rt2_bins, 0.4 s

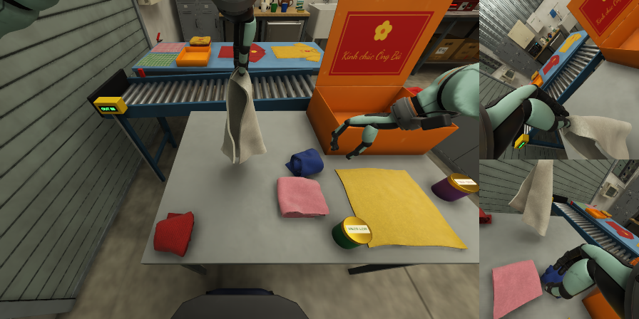R 485 -257 180, -26 24 -93, 82 57 -9, 25, tips 12 21 104, 18 58 105, 3 58 105. L 555 -7 348, 5 1 -100, -100 0 -5, 0, tips 12 -29 105, 18 -41 105, 3 -43 106. Base. Head 0 36. Camera 212 -2 474, 64 0 -77, 0 -100 0

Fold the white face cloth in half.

0 128 128 128 128 128 128 177 128 128 128 128 128 128 128 128 128 128 128 128 128 128 128 255 128 128 128 128 128 128 128 128 128 128 128 128 128 128
